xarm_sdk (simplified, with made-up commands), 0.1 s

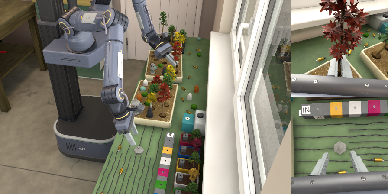R 464 -630 78, 34 2 -94, 6 -100 0, 51. L 562 -40 108, 76 -42 -49, -50 -87 -2, 6. Base. Camera 676 -1444 917, -16 78 -60, 98 20 1
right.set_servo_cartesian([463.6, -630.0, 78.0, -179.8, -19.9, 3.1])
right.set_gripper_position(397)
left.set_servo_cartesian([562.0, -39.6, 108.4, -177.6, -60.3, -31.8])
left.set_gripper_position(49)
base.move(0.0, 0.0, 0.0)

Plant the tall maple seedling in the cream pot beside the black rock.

right.set_servo_cartesian([463.5, -630.0, 77.9, -179.9, -19.9, 3.2])
left.set_servo_cartesian([561.5, -39.5, 96.5, -177.6, -60.3, -31.9])
left.set_gripper_position(33)
